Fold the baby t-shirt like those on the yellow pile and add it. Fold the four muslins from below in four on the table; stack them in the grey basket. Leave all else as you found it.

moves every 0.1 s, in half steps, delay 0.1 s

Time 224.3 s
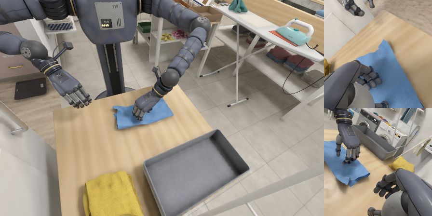C551 R432619354527596500573479435031t515524624i521569625m504570625r487570622l472572609e322569387 L492641359500600499589500545036t515479624i521428625m504428625r488427622l472425609e551568433

hold
Lt500495500i500504500m500505500r500505500l500505500
hold
Li500504500m500505500r500505500l500505500
Lt500496500i500504500m500505500r500505500l500505500
Lt500496500i500504500m500505500r500505500l500505500
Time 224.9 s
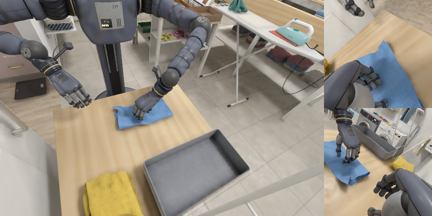C551 R432619354527596500573479435031t515524624i521569625m504570625r487570622l472572609e322569387 L492641359500600499589500545029t515475624i521432625m504432625r488432622l472430609e551569433

Lt500496500i500504500m500505500r500505500l500505500
Lt500495500i500504500m500505500r500505500l501505500
Lt500495500i500504500m500505500r500505500l501505500
Lt500494500i500504500m500506500r500505500l500505500
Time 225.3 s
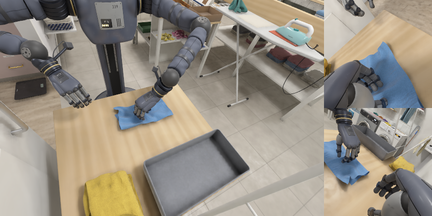C551 R432619354527596500573479435031t515524624i521569625m504570625r487570622l472572609e322569387 L492641359500600499589500545022t515473625i521436625m504437625r488437622l472436609e551568433

Lt500493499i500504500m500506499r500505500l500505500
Lt500493499i500504500m500506499r500505500l500505500
Lt500494500i500505500m500505500r500505500l500505500
Lt500495500i500505500m500504500r500505500l500505500
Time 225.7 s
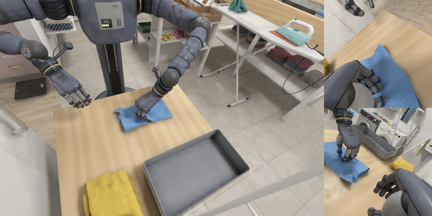C551 R432619354527596500573479435031t515524624i521569625m504570625r487570622l472572609e322569387 L492641359500600499589500545009t515466624i521441625m504444625r487444622l472443609e551568433

Lt500495500i500506500m500505500r500505500l500505500
Lt500493500i500507500m500505500r500506500l500505500
Lt500492499i500507499m500506499
Lt501496499i500509498
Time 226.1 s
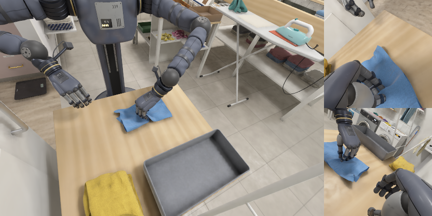C551 R432619354527596500573479435031t515524624i521569625m504570625r487570622l472572609e322569387 L492641359500600499589500545004t514464625i521444626m504448626r487450622l472449609e551568433

Lt503479493i499512496m501506497
Lt505464484i498519492m501510495
Lt507454474i497525487m501513492
Lt507454474
